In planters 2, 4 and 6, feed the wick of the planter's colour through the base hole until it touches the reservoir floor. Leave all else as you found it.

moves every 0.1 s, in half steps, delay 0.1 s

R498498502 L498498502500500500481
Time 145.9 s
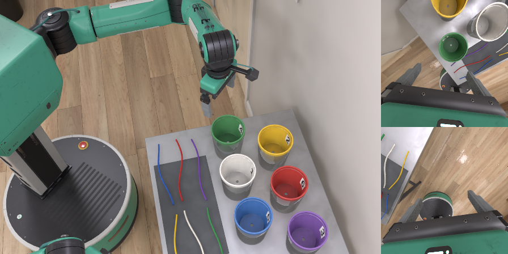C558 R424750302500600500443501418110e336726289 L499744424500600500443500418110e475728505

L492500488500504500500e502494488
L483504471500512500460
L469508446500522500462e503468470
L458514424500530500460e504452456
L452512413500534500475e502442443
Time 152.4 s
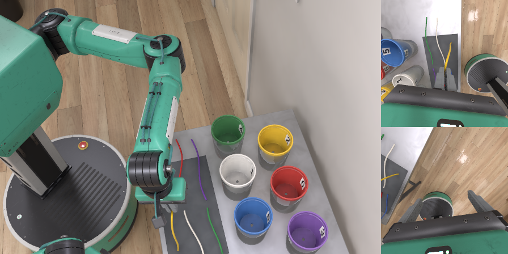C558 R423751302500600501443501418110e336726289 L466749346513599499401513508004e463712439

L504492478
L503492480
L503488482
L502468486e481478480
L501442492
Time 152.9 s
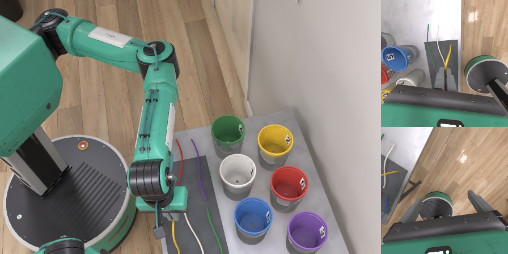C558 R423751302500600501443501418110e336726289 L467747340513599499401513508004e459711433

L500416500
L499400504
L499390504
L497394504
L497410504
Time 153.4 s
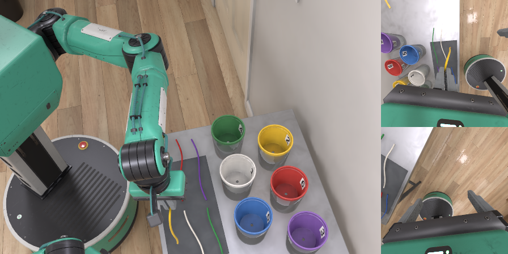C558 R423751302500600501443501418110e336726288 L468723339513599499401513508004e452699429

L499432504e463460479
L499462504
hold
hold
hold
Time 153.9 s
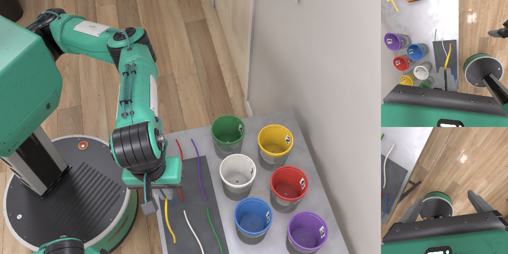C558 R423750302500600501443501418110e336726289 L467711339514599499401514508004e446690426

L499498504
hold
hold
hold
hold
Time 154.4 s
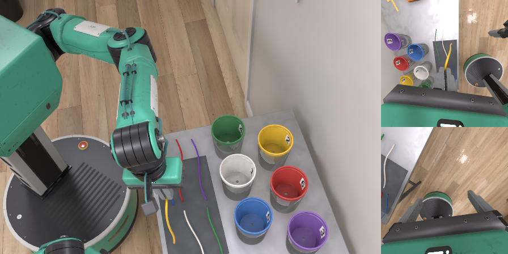C558 R423750302500600501443501418110e336726289 L467711339514599499401514508004e446690426

hold
hold
hold
hold
L501498506
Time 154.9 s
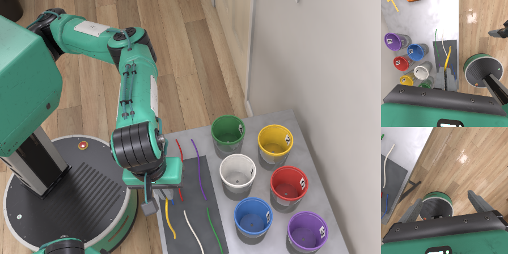C558 R423750302500600501443501418110e336726289 L467711339514599499401514508004e446690426

L505498509
L511498516
L516498523
L523498530
L530500538
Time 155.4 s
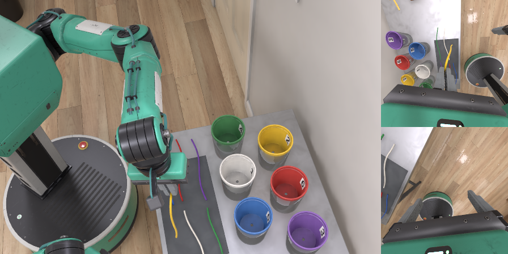C558 R423751302500600501443501418110e336726289 L470711342514599499401514508004e448691428

L540500548
L547500557e531496546
L552498564e529488554
L557496569e529492556
L561498571e529504554
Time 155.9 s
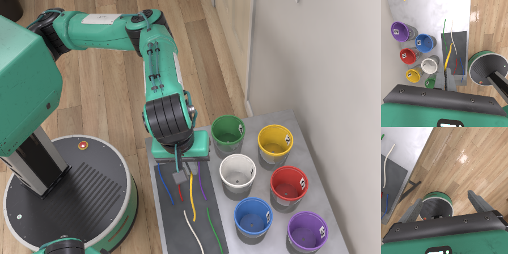C558 R423750302500600501443501418110e336726289 L482712355514599499401514508004e456690440

L563498572e528508552
L564498574e526510549
L564498574e522506549
L564498574
L562498574
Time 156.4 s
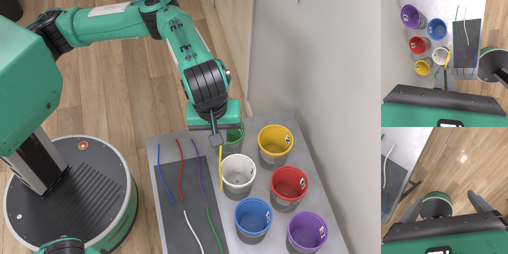C558 R423751302500600501443501418110e336726288 L499712374513599499401514508004e463691456

L562500574
L562500574
L564498574
L563498572e507502532
L561502570
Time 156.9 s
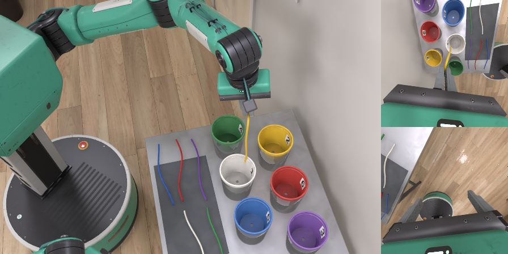C558 R423750302500600501443501418110e336726288 L517712392513599499401513508004e468693468

L557506567
L554514562
L549520557
L540528550
L532534540
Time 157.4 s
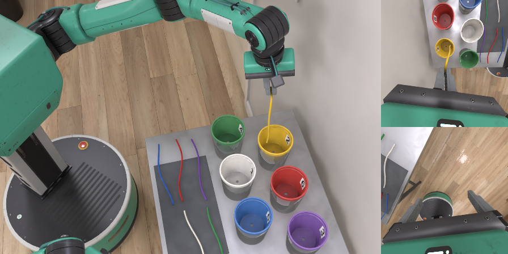C558 R423750302500600500443501418110e336726288 L532715408513599499401513508004e470696477

L525538531
L517540521e505518515
L510540514
L504536511
L501530506
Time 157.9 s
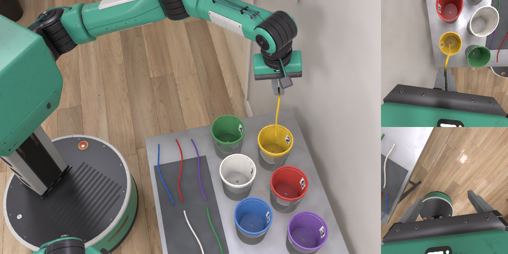C558 R423750302500600500443501418110e336726288 L537726414514599499401514508004e472701483

L499522504
L498514500
L496508499
hold
L498498502
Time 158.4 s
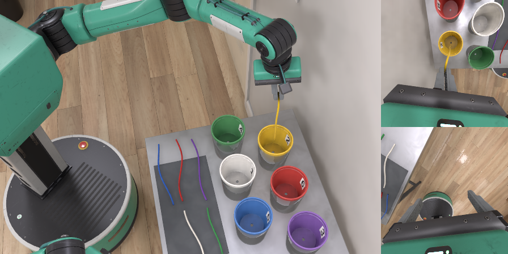C558 R423750302500600500443501418110e336726288 L537731415514599499401514508004e473704485

hold
hold
hold
hold
L496498501
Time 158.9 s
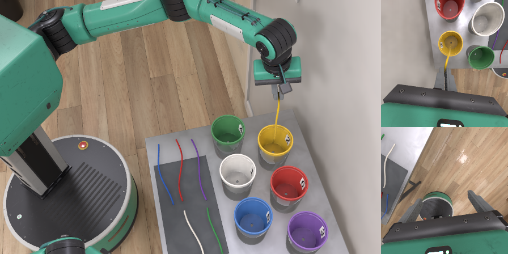C558 R423750302500600500443501418110e336726288 L538731415514599499401514508004e473704485

hold
hold
hold
hold
hold
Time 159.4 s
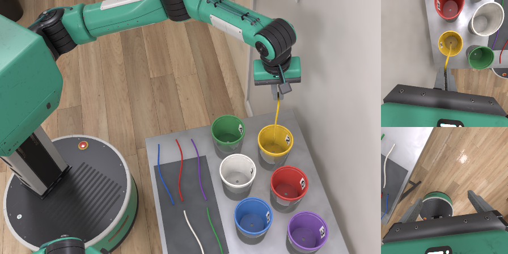C558 R423750302500600500443501418110e336726288 L537731415514599499401514508004e473704485

hold
hold
hold
hold
hold
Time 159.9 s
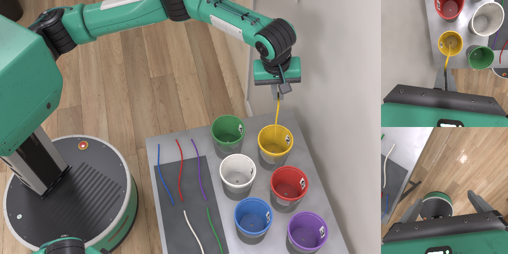C558 R423750302500600500443501418110e336726288 L537731415514599499401514508004e473704485

hold
hold
hold
hold
hold
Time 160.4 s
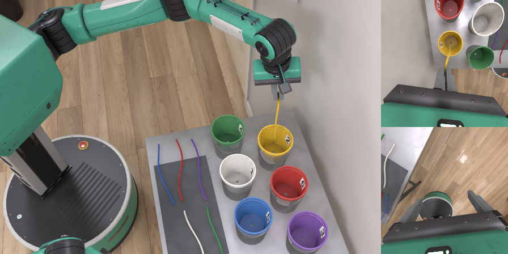C558 R423750302500600500443501418110e336726288 L537731415514599499401514508004e473704485

hold
hold
hold
hold
hold
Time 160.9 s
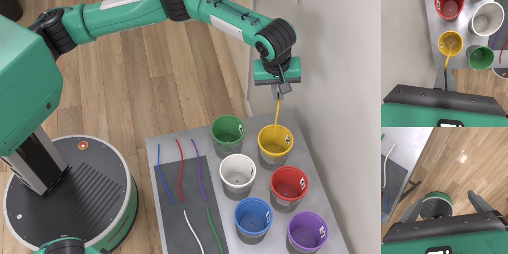C558 R423750302500600500443501418110e336726288 L537731415514599499401514508004e473704485

hold
hold
hold
hold
hold
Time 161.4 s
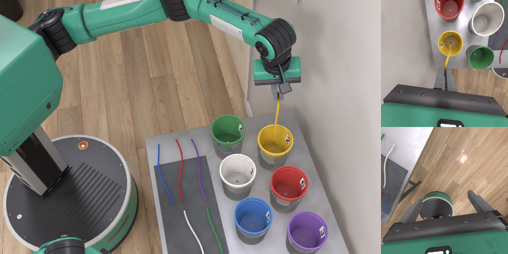C558 R423750302500600500443501418110e336726288 L537731415514599499401514508004e473704485

hold
hold
hold
hold
hold
hold
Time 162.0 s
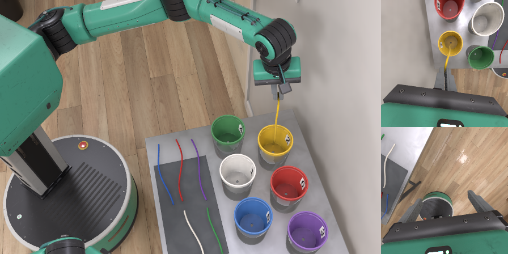C558 R423750302500600500443501418110e336726288 L537731415514599499401514508004e473704485

hold
hold
hold
hold
hold
hold
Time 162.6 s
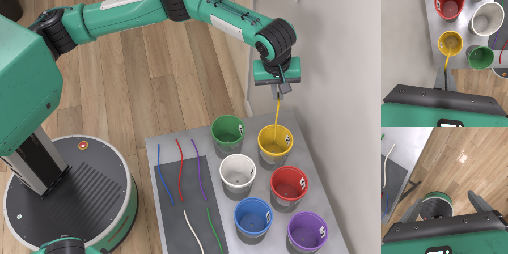C558 R423750302500600500443501418110e336726288 L537731415514599499401514508004e473704485

hold
hold
hold
hold
hold
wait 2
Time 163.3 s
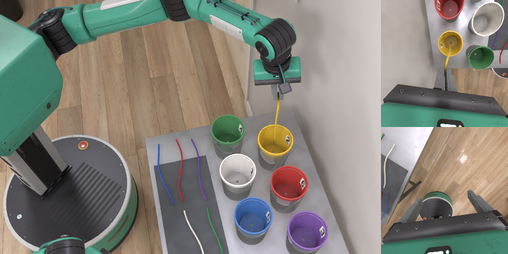C558 R423750302500600500443501418110e336726288 L537731415514599499401514508004e473704485

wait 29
L498498500
L498500500
L498502500
L498504500
L498508500
L498510500
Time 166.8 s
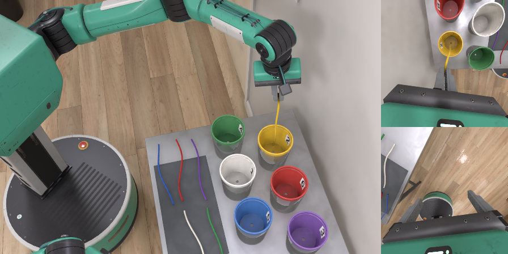C558 R423750302500600500443501418110e336726288 L538732414514599499401514508004e473704485

L498512500
L498512498
L498512498
L499512496
L499512496
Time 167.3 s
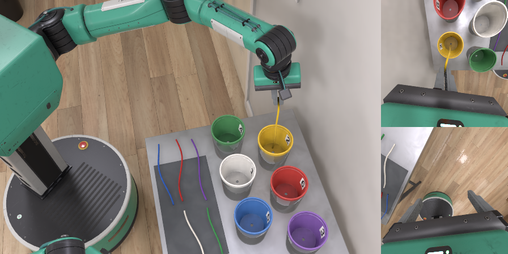C558 R423750302500600500443501418110e336726288 L538735413513599499401514508004e474706485

L499512496
L498512498
L498510498
L498510498
L498508498
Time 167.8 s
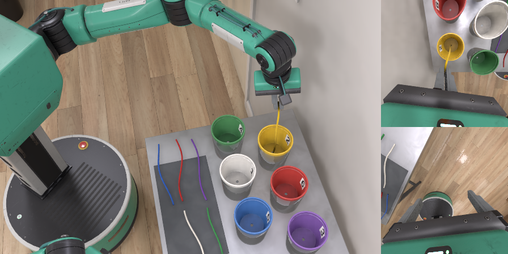C558 R423750302500600500443501418110e336726288 L538739412514599499401514508004e474708484

L498506498
L498502498
L498500500
L498500500
hold
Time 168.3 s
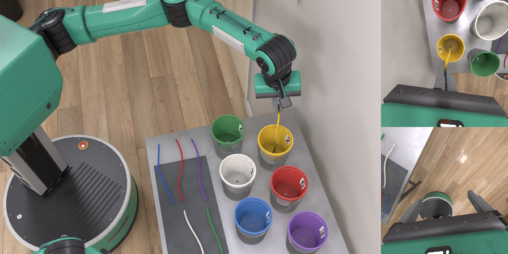C558 R423750302500600500443501418110e336726288 L538741412513599499401514508004e474709484

hold
hold
L495510503
L495522503
L497530506
L499532506e501512504
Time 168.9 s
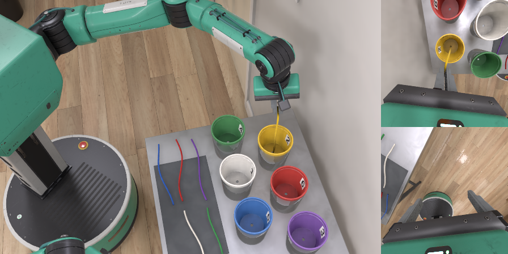C558 R423750302500600500443501418110e336726288 L538744412514599499401514508004e475710485

L497532506
L497530506
L497532508
L500534512
L502534514
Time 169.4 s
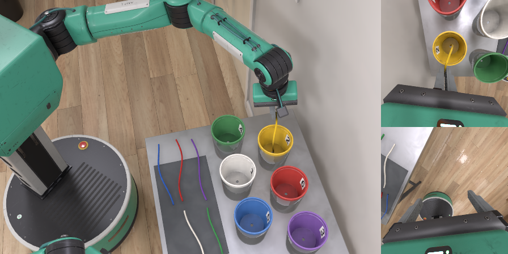C558 R423750302500600500443501418110e336726289 L538753413514599499401514508004e475714488

L499532516
L500528514
L500524512
L499512506
hold
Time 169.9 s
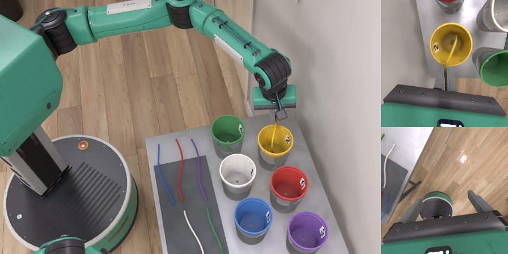C558 R424750302500600500443501418110e336726289 L539761416514599499401514508004e476718492

L496498501
hold
L498498502500500500518
hold
hold
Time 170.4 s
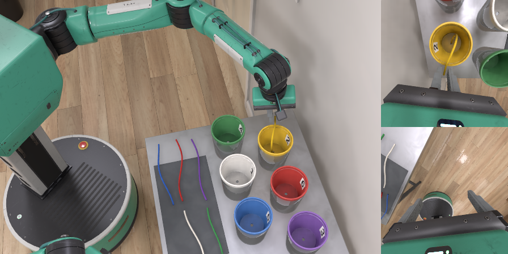C558 R423750302500600500443501418110e336726289 L539761417514599499401514508022e476719492

hold
hold
hold
hold
L491482492
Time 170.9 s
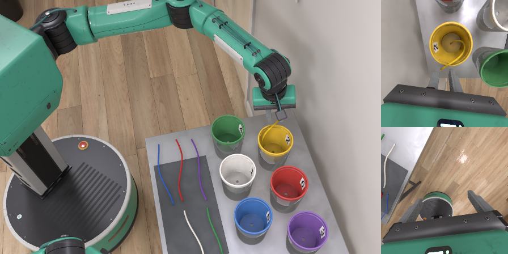C558 R423750302500600500443501418110e336726289 L539761417513599499401513508022e476719492

L479470482499500504500
L455474456501498508500e498484463
L434488434502498514500e499490445
L423496420502498514500e498498439
L421500419500498514500e498502439
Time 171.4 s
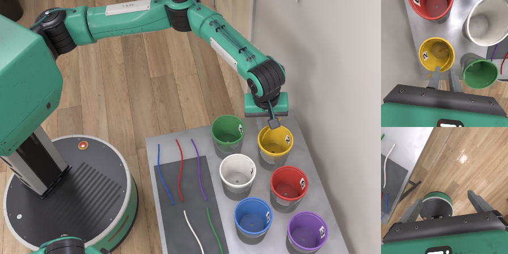C558 R423750302500600500443501418110e336726288 L528757406506600500400506507022e476716487

L421498419500500510500
L423496420501500506500
L423498420
L425498418500498502500e489496437
L425498418
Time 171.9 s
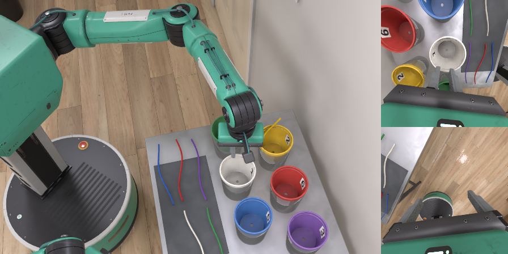C558 R423750302500600500443501418110e336726289 L508757384500600501400500506022e475716472

L425498420498498500500
L426508422
L432522427500498500500
L448546446e487518447
L467570466
